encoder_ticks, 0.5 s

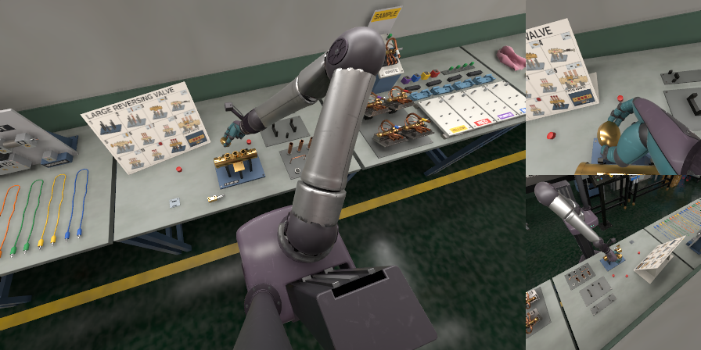R joints 30 49 38 111 53 0 -27, 545 129 146, -9 68 -72, 90 -25 -35, 41, tips 14 17 125, 24 72 125, 7 73 125, -10 42 56, -22 42 51. Torso joints 813. Base. Camera 4 134 823, 44 -14 -89, -30 -95 0
2393,2603,2485,3313,2648,2049,1740,41,14,17,125,24,72,125,7,73,125,-10,42,56,-22,42,51,813,0,0,2048

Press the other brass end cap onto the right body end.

2662,2757,2554,3273,2543,2259,1779,26,18,49,116,22,57,121,6,59,121,-10,42,56,-21,42,51,813,0,0,2048
